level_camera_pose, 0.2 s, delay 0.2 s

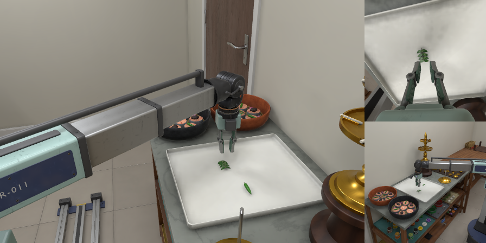R 131 568 839, 0 100 0, 100 0 8, 22. Base. Camera 647, -2 48 88, 100 3 0
R533642460500600500600500508022 B500500500

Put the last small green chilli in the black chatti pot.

R543647434500600500598500520022
